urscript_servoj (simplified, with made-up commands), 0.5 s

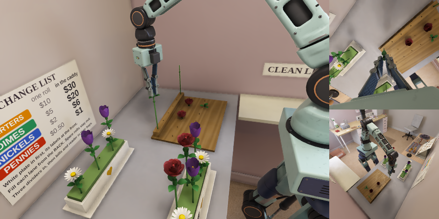R joints 23 36 14 84 -9 61 20, 572 -137 238, 0 0 -100, -47 -88 0, 10. Torso joints 412. Base. Camera 252 527 615, 32 -78 -54, -94 -33 -8
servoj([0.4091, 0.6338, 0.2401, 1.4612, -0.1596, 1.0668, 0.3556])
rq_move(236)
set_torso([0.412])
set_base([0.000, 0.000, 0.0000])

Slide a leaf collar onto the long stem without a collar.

servoj([0.4061, 0.6442, 0.2365, 1.4835, -0.1604, 1.0344, 0.3584])
rq_move(255)
